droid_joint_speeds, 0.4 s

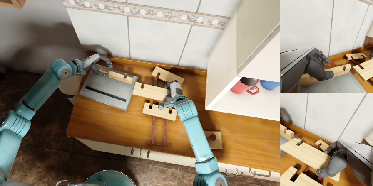R joints 47 44 -38 95 48 -60 43, 592 -248 72, 9 34 -94, 99 -8 7, 56, tips 15 8 124, 22 79 125, 4 79 125. L joints 64 19 -48 66 69 -48 34, 650 36 115, -7 -69 -72, -99 12 -2, 29, tips 15 -25 124, 21 -69 125, 4 -69 125. Torso joints 346. Base. Camera 202 -178 1044, 36 5 -93, 16 -99 1

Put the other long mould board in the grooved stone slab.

[-0.28, -0.12, 0.02, 0.66, -0.92, 0.15, 0.48, 0.57, 0.000, 0.000, 0.000, 0.000, 0.000, 0.000, 0.000, 0.000, 0.000, 0.35, -0.09, -0.09, -0.17, 0.19, -0.64, 0.52, 0.69, 0.000, 0.000, 0.000, 0.000, 0.000, 0.000, 0.000, 0.000, 0.000, -0.001, 0.000, 0.000, 0.000]
